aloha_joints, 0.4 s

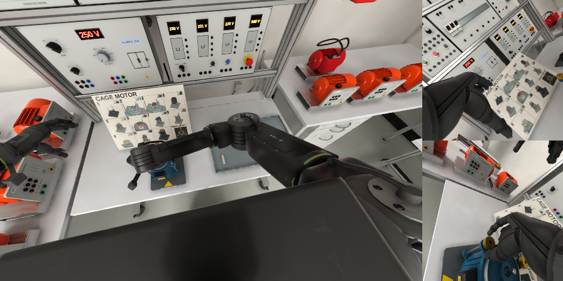R joints 59 -4 -94 95 29 -68 56, 358 216 180, -1 0 -100, 64 76 0, 15, tips 5 21 105, 20 59 105, 6 38 58, -9 34 52, -18 33 47. L joints -27 51 39 123 84 -54 -22, 429 382 337, 38 -18 -91, -82 38 -42, 81, tips 13 10 103, 18 -89 104, 3 -90 105, -11 -90 102, -24 -88 86. Torso joints 797. Base. Camera 118 -11 721, 49 -10 -86, -20 -98 0
[-0.464, 0.896, 0.684, 2.147, 1.464, -0.941, -0.381, 1.00, 0.013, 0.010, 0.103, 0.018, -0.089, 0.104, 0.003, -0.090, 0.105, -0.011, -0.090, 0.102, -0.024, -0.088, 0.086, 1.028, -0.070, -1.648, 1.654, 0.511, -1.181, 0.975, 0.18, 0.005, 0.021, 0.105, 0.020, 0.059, 0.105, 0.006, 0.038, 0.058, -0.009, 0.034, 0.052, -0.018, 0.033, 0.047, 0.797, 0.000, 0.000, 0.000]

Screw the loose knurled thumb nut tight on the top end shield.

[-0.464, 0.897, 0.684, 2.147, 1.464, -0.941, -0.381, 1.00, 0.013, 0.010, 0.103, 0.018, -0.089, 0.104, 0.003, -0.089, 0.105, -0.011, -0.090, 0.102, -0.024, -0.088, 0.086, 1.028, -0.070, -1.648, 1.654, 0.511, -1.181, 0.975, 0.00, 0.006, 0.036, 0.105, 0.021, 0.043, 0.103, 0.006, 0.038, 0.058, -0.009, 0.034, 0.052, -0.017, 0.034, 0.048, 0.797, 0.000, 0.000, 0.000]
